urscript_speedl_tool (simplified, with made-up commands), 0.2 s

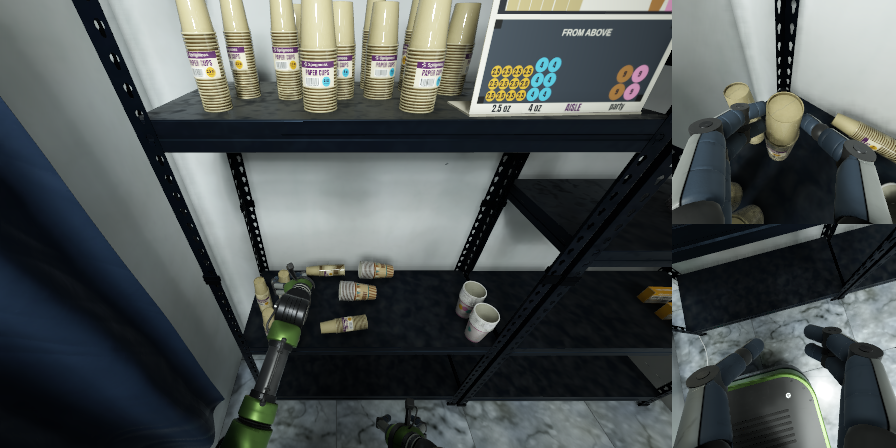R 172 845 214, 12 84 52, 98 -3 -18, 44, tips 0 -31 145, 12 30 146, -12 31 146. L -175 690 576, -54 48 70, 81 5 59, 34, tips 0 26 145, 12 -25 146, -12 -26 146. Base. Head 0 38. Camera 1437, 0 62 79, 100 0 0

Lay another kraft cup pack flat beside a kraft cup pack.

right: speedl(in_tool([0.000, 0.000, 0.000, 0.00, 0.00, 0.00]), a=5)
right: rq_move(165)
right: set_thumb([0.000, 0.000, 0.000])
right: set_index([0.000, 0.000, 0.000])
right: set_middle([0.000, 0.000, 0.000])
left: speedl(in_tool([-0.016, -0.013, 0.026, 0.30, -0.14, -0.31]), a=5)
left: rq_move(216)
left: set_thumb([0.000, 0.000, 0.000])
left: set_index([0.000, 0.000, 0.000])
left: set_middle([0.000, 0.000, 0.000])
set_base([0.000, 0.000, 0.00])
set_head([0.00, 0.00])
